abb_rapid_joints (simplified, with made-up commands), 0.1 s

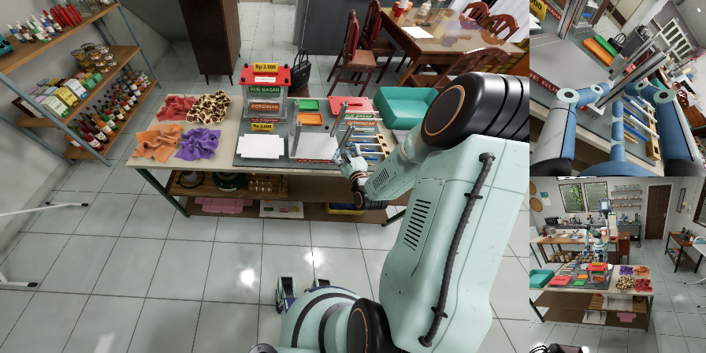R joints 17 38 132 -21 -78 81, 550 -91 957, 98 5 -19, 9 -97 20, 25, tips 0 -22 146, 17 10 145, -17 10 145. Torso joints 270. Base. Camera 43 213 1507, 55 3 -84, 5 -100 0
MoveAbsJ [17.0,38.0,131.8,-20.6,-77.6,81.2], v10, fine, tool0;
g_MoveTo 24.7;
Set_thumb [0.0,-21.6,145.9];
Set_index [17.3,9.9,145.2];
Set_middle [-16.9,9.8,145.3];
Set_torso [270.3];
Set_base [0.0,0.0,0.0];

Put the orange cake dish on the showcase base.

MoveAbsJ [14.9,31.7,134.0,-19.1,-66.5,75.8], v300, fine, tool0;
g_MoveTo 30.3;
Set_thumb [0.0,-23.5,146.1];
Set_index [19.5,12.0,146.3];
Set_middle [-20.4,12.0,146.4];
Set_base [0.1,0.1,0.0];
